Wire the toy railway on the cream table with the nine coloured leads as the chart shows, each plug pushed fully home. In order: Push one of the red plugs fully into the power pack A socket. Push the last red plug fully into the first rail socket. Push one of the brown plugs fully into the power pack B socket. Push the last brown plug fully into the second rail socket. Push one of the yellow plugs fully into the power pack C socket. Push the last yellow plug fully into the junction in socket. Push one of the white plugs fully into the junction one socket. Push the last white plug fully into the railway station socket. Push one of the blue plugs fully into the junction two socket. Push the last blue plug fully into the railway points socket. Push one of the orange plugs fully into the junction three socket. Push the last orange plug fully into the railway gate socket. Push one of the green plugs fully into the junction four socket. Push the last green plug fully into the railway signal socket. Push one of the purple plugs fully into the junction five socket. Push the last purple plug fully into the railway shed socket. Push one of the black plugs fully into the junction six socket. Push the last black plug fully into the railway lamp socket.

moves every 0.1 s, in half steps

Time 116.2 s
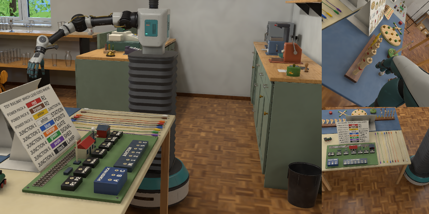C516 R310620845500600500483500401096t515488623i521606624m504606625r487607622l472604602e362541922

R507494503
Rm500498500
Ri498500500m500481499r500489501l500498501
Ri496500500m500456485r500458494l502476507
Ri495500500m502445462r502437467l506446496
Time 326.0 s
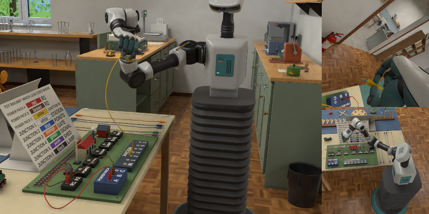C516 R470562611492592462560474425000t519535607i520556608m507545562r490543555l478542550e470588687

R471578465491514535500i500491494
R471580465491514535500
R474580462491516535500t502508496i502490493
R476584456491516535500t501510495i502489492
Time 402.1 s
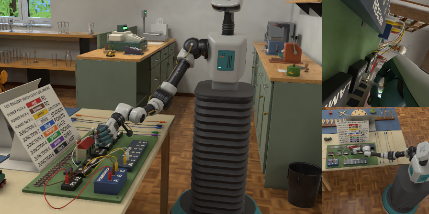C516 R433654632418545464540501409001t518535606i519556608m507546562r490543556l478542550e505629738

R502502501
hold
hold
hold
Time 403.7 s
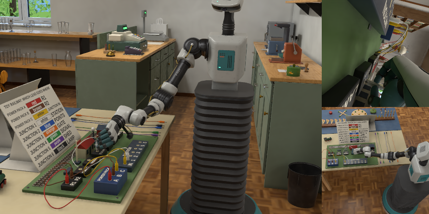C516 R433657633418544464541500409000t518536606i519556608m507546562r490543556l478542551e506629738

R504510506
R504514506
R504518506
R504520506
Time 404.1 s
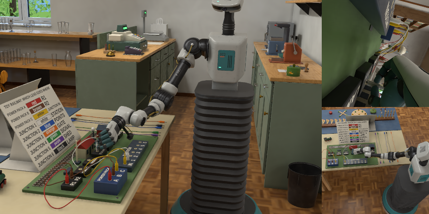C516 R434657633418544463541500409000t517536606i519556608m507546562r490543556l478542551e506629738

R504522506
R504524506
R504526506503500497500
R502520505
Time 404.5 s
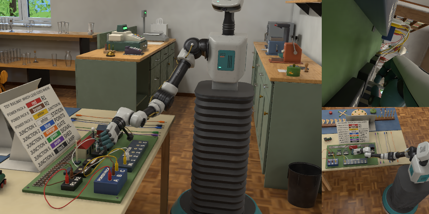C516 R434658633418544463541500409000t517536606i518556608m507546562r490543556l478542551e506629738

hold
hold
R503506503t503512494i503487492
R502494501505500498500t501504498i501495498
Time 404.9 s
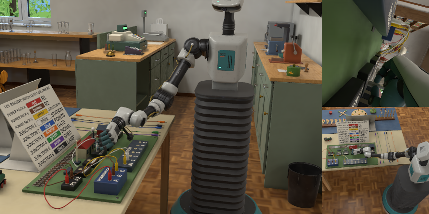C516 R434658633418544463541500409000t517536606i518556608m507546562r490543556l478542551e506629737

R500492500t500499500i500501500
Rt500496501i500503500
Rt499495501i499505500
R505492504t500493501i499510500m500499505r500498504l501498502
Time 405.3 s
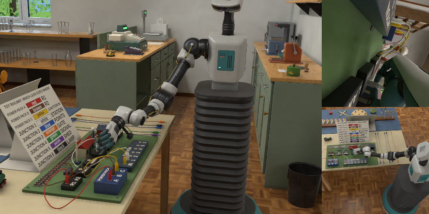C516 R433658633419546464541501409007t517531607i518560608m507546563r490543556l478542551e506629737

R520484510t500495500i499508500m500499506r500499503l500499503
R537476516t500499500i499504500m500500506r500498507l501498506
R548468521m499500506r500500504l500499503
R549460523i500499500m499499505r500500504l501498503
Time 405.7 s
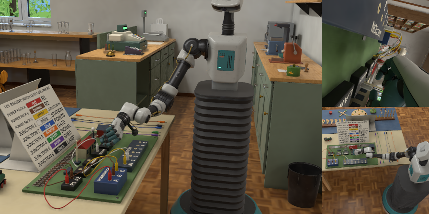C516 R440654636419546464541501409012t517528607i517566608m506545571r490541563l479540556e507632743

R540442518m500499504r500500502l500499503
R529426513r500500502
R520414510r500500502
R516416508m500500501
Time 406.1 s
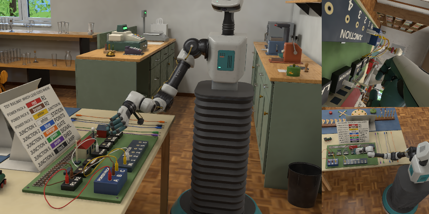C516 R446639638418545464541501409011t517529607i517566608m507544574r490541565l479539559e507634747

R511426504r500499501l500500501
R509444504
R506470502
R504486501
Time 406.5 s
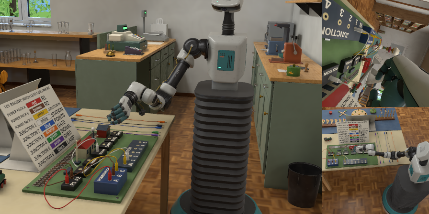C516 R447630639419546464541501409011t517529607i517566608m506544574r490540566l478539560e504632746

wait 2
Rt501499501i500501502
Rt501493508i498509510
Rt502482516i497524516
Rt500470516i498532513
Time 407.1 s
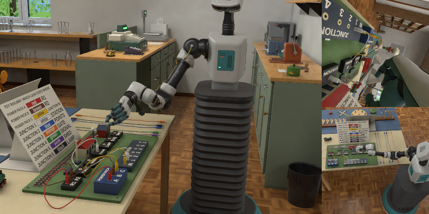C516 R447630639419546464541501409033t519516620i514584623m506544574r490540566l478539560e504632746

Rt499471508i500525505
Rt497478500
Rt497489498i501506498
Rt498494499
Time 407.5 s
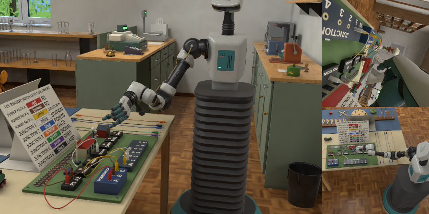C516 R447630639419546464541501409070t516489623i515604624m506544574r490540566l478539560e504632746

Ri500503499
Rt500503501i500498501
R504494506501502496500t500502501i500498501
R509492510502504488500i500495502
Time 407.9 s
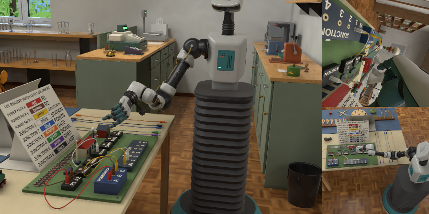C516 R447630639419547465540501408069t515490624i515604624m506544574r490540566l478539560e504632746

R514490514504506478500t500503501i500494502
R515488517504508472500t500501500i500498500
R516488519505510465500t500505501i500498500
R518488520506510464500t500514503i500489502m500500498r500500498l501501498
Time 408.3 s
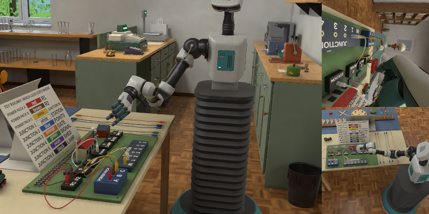C516 R451630643429564471534496406061t515494625i515595627m506544574r490540566l478539560e502630746

R518488520506510464500t500505500i500500499m499500500r499500500l501500500
R518488520506510464500t500504499i500502498r500500501
R516488519506510464500t500497499i500506498m500500501r500500501
R516488519506510462500t500508501i500494500m501500498r500501498l500501498
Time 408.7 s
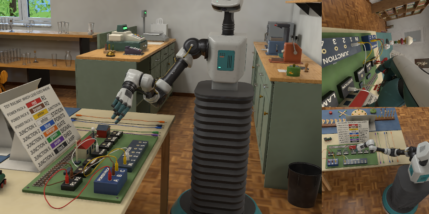C516 R454629646444580478527492404054t515500625i515593626m506544574r490540566l479539560e497626746

R514488518506512462500t500503500i500499499m501500500r500501500l500501500
R514488520506512464500t500506499i500497499r500500501
R516490519506510464500t500505499i500495499l500500501
R516490519504510463500t500503500i500496500r500499500
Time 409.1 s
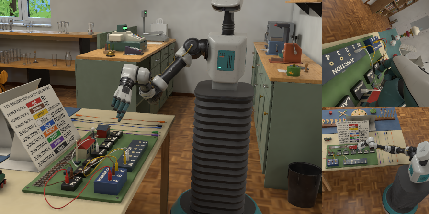C516 R458628651468594486516490402043t515507625i515587626m507544574r490540566l479540559e491622747

R514490518504510461500t500499500i499500500
R514492520506510462500t500505500i500494500
R514492520506510464500t500502500i500497500
R514492520506510464500t499498500i500501500
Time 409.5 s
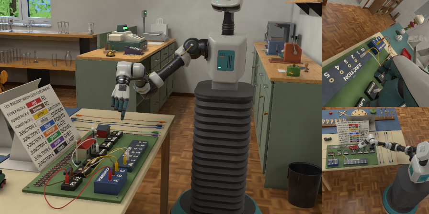C516 R461627655493599491506491401039t515510625i515583626m507544574r490540566l479540559e484616751

R514492520506510464500t500508500i500492500
R514492520506512464500i500490500
R515492521506512464500
R515492521506510464500t500510499i500493499
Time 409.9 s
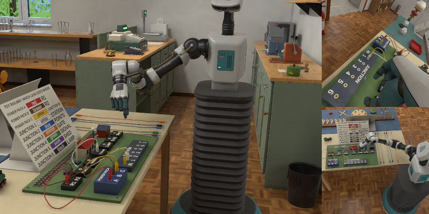C516 R465626659518598494496495400027t516518625i515574626m507544574r490540566l479540559e479611756

R515494521504510463500t500510499i500493499
R514494520504510467500t500509500i500494500
R512496518504508472500t500502500i500496500
R510494513503504480500t500503500i500496500
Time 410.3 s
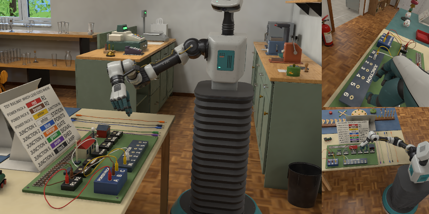C516 R468626662539592495489500401014t516526624i515568625m507544574r490540566l479540559e474605762

R507496509501502487500t500505499i501494499
Rt499500500i500499500
Rt500504499i500496499
Rt499499500i499501500
Rt500504499i500497499
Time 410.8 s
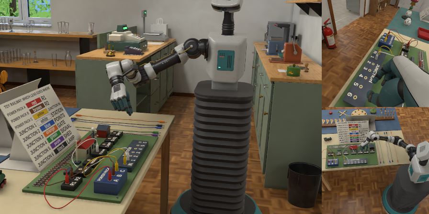C516 R469626663542591495489500401009t515530624i515564625m507544574r490540566l479540559e473604764

Rt500498501i500502501 B496500500
B487500500
R503494503 B475500500
B463500501
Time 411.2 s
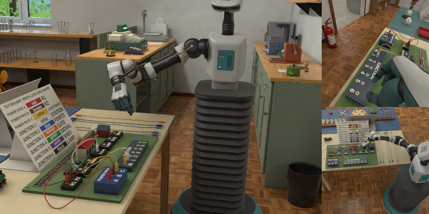C516 R470626669542591496489500401011t515528625i516565626m507544574r490540566l479540559e474603769

B452499501
B444499501
B437499500
B433500501
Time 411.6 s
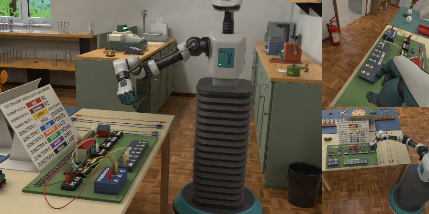C516 R474626692542591496489500401012t515528625i516565626m507544574r490540566l479540559e478603790

B430499501
B430499501
B432499500
B437500501
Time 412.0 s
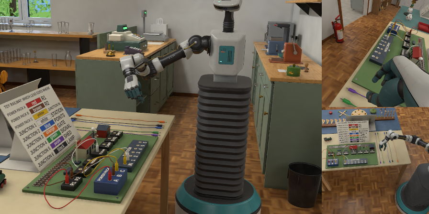C516 R479625720542591495489500401012t515528625i516565626m507544574r490540566l479540559e483604817

B443500501
B452500501
B463499500
B474499500
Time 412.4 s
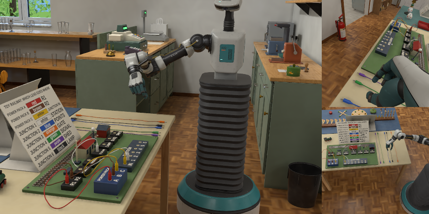C516 R483625737542591495490499401012t515528625i516565626m507544574r490540566l479540559e487604837

B486500500
hold
hold
hold
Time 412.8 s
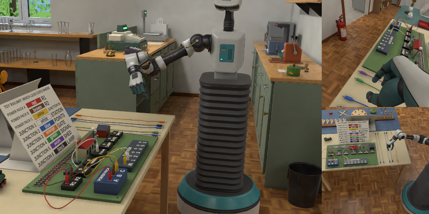C516 R483626740542591495490500401012t515528625i516565626m507544574r490540566l479540559e488604840

hold
hold
hold
hold
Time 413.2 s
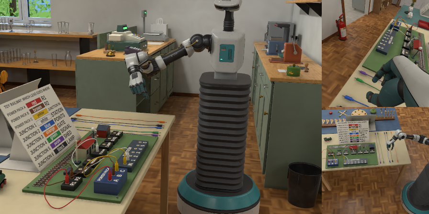C516 R483626740542591496490500401012t515528625i516565626m507544574r490540566l479540559e487604840

hold
R511516500
R522536500
R534560500
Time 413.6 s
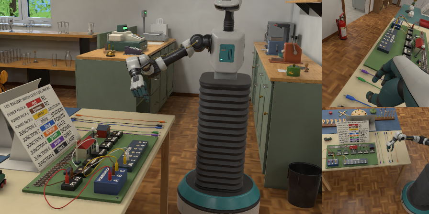C516 R485630739542591496490500401012t515528625i516565626m507544574r490540566l479540559e489606841

R541572499
R546584498
R546588496
R548588499
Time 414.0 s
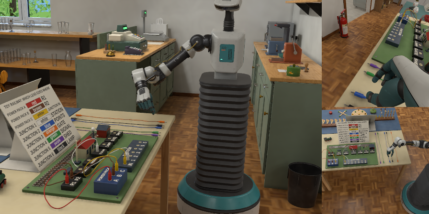C516 R495649739542591496490500401012t515528625i516565626m507544574r490540566l479540559e496617841

R543584499
R532572500
R520562499
R511546500
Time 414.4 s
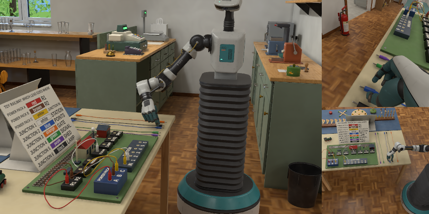C516 R500662738542591496490500401012t515528625i516565626m507544574r490540566l479540559e506627841

R504534501
R501516503
hold
Rt499500500
hold
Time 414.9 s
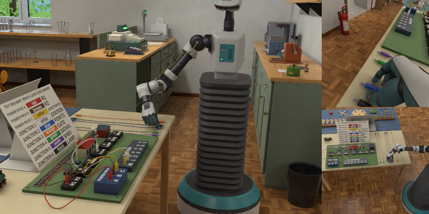C516 R500666739542591495490500401011t516529624i516565626m507544574r490540566l479540559e508628840

Rt499505500i500494500
hold
R504500501i500494500
R504498500t499507500i501494500
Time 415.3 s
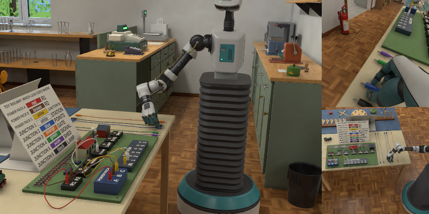C516 R500666739542591496490500401005t516531625i516559626m507544574r490540566l479540559e508628841

R503498499i501494500
Rt499507499i501493499
Rt499505499i501496499
Rt499509497i501493497m500500498r500501498l500500499
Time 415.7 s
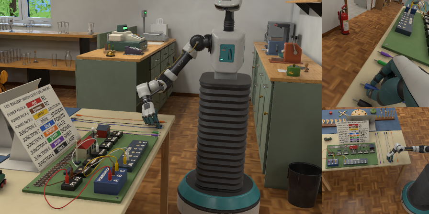C516 R500666739542591496490500401001t517534626i516556626m507544574r490540566l479540559e508628840

Rt499510497i501492497m500500497r500500497l500500497
Rt499511497i501491497m500500497r500500497
Rm500500497r500500497l501501497
Rm500500497r500500497
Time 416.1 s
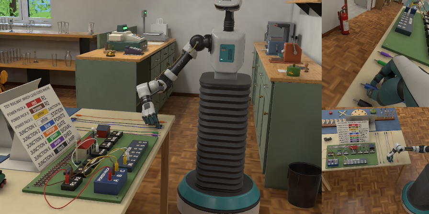C516 R500666739542591496490500401000t516534625i516555626m507544570r490540562l479540556e508628840

Rm500500497r500500497l501501498
R506498500
R522496498m500500497r500501498l500500498
R542496492
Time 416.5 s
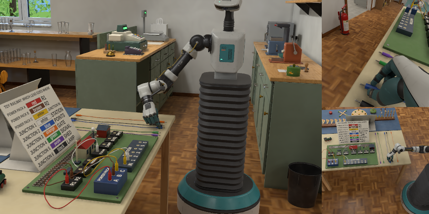C516 R502666738542591496490500401000t515535625i516556626m507544567r490541559l479541554e509629841

R550496492
R548496493t501509497m500501499r499501499l500500499
R529496496t501508498i501492498
R513496499t501507498i501494498m500500501r500501500l500500501
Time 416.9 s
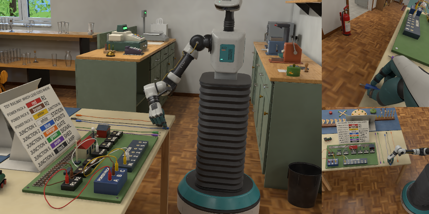C516 R510666737542591496490500401000t515535625i516556626m507545565r490541558l478541553e514633839

Rr500500501
Rm500499502r500500502
Rt501505499i501495499r500500501
Rt500502500i500498500m500500499r500500499
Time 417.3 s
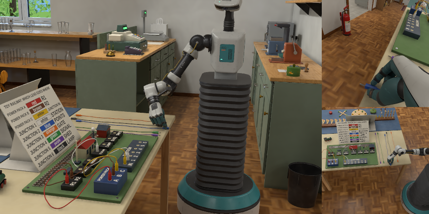C516 R510666737542591496490500401000t516535625i516556626m507544567r490541560l478541554e514633839

R502494501t500499500i500501500l500500499
Rt500497500i500503500
R502494501t500495499i499505499
R500480500t500495499i499507499m500499503r500500502l500500502
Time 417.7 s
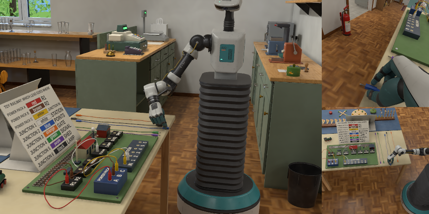C516 R510666737542591496490500401006t515531625i516560626m507544566r490541558l478541553e514633839

R498462499t499498499i499504499m500498504r500499504
R482448495i500503500m500498504r500500504l501498503
R467446491m500499503r500500504l501498503
R453450488r500500502l501499503
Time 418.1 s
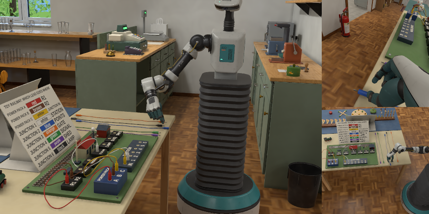C516 R505656735542591495490500401008t515530624i515564626m507542571r490541563l479539557e509629838

R454456486500502500500t500499500m499500502r500500502
R461466489m499501502r500500502l500500502
R473474492
R484484496r500499501l500500501
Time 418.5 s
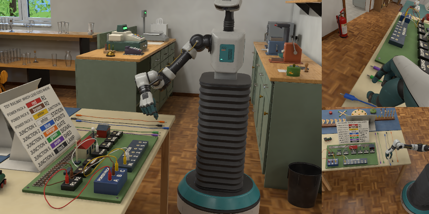C516 R497651733542591495489500401010t515529624i516564626m506542573r490541566l479539559e504624834

Rm500501501
Rm500501501
Rm500501501
Ri499501500
Rt500496501i499507501
Rt500483503i499520502
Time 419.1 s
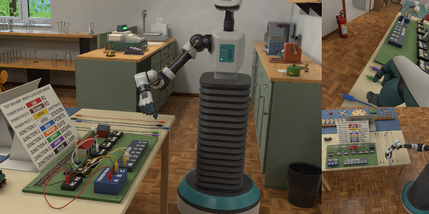C516 R497650733542591495489500401015t514527625i515568626m506544574r490540566l479539560e504624834

Rt500472502i499532500
Rt501468499i500532497
Rt501475496i501521496
hold
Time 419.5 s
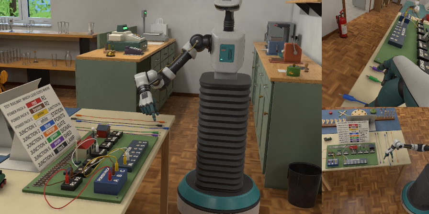C516 R497650733542591495489500401067t515492624i515604624m506544574r490540566l479539560e504624834

hold
hold
R506498502t499500500i500499500
R507500503t500505502i500495502m500500499r500500499l500500499
R511504504t500504501i500496501m500499500r500501500l501500500
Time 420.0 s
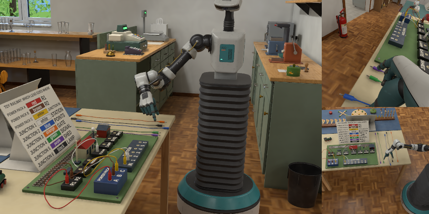C516 R497651733542591495489500401070t515489623i515604624m506544574r490540566l479539559e504624834

R513506505500498500500t500504501i500493501m500500501
R513508505t500503501i500496501m500500501r500500501
R513508505t500508502i500492502m500500498r500500498l500501498
R513510505t500504500i500495500m500500499r500499500l499500500
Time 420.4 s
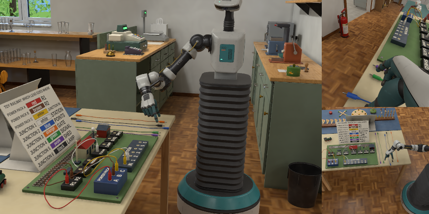C516 R500653734542591496490500401060t515495625i515596626m506543574r490540566l479539559e505625835

R513510505500498500500t500508499i500498499r500500501l500500501
R514510503t500506498i500501499m500500501r500500501
R516508504t500506496i500497499
R516508504t500504496i500495498
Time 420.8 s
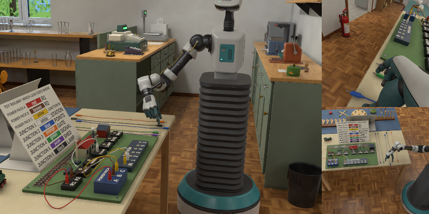C516 R502656734542591496490500400049t515505624i515593625m506543574r490540566l479539560e507627836

R515508506500498500500t500504493i500493494
R513508505t500503494i500495492
R513508505t499504492i500492486
R514508503t500505491i500496492
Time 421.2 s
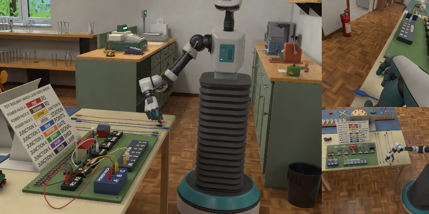C516 R505658735542590497491500400038t515510615i515582616m506543574r490540566l479539560e509629837

R516510504500498500500t500506492i500496493
R515510506t501506494i501496496
R515510506t501510497i501490497
R513508505t500502500i500499500l500500499
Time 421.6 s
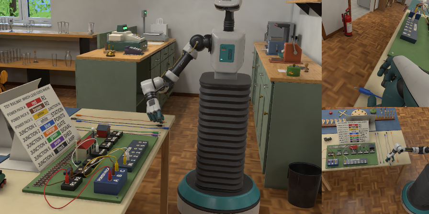C516 R507661736543590497492500400026t516518607i516575608m506543574r490540566l479539560e511630837

R513508505499498502500t501503500i501496500
R513508505t501502500i501495500
R516510504t502509499i501494499
R514522503t501508499i501494499l500500501
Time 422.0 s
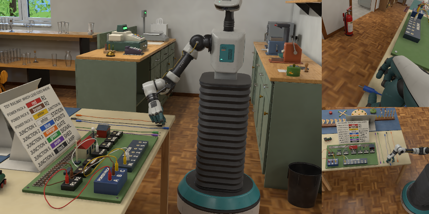C516 R510663737542591497493500400018t517523607i517569608m506543574r490540566l479539559e513632838

R509532504t500501500i500499500
R506536502t499498499i500497499m500500499r500500499l500500499
R504532501t500499500i500497500m500500501r499500500l501500500
R502518501t500503500
